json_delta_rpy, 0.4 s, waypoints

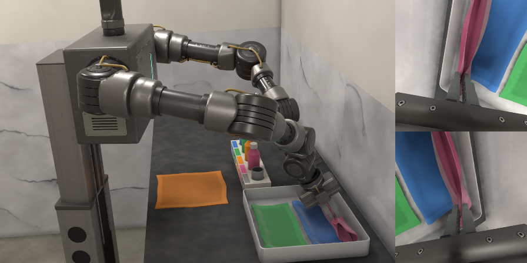R 671 -138 97, 50 7 -86, 85 13 51, 6. L 644 34 98, 49 8 -87, -86 -13 -50, 7. Base. Camera 424 -1336 855, -10 92 -38, 99 9 -5

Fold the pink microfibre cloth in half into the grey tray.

{"right": {"position": {"x": -23.0, "y": -3.5, "z": -22.3}, "rotation": {"roll": 0.5, "pitch": -2.5, "yaw": 0.0}}, "left": {"position": {"x": -24.1, "y": -3.8, "z": -21.8}, "rotation": {"roll": 0.5, "pitch": -2.7, "yaw": 0.0}, "grip": 0.07}}
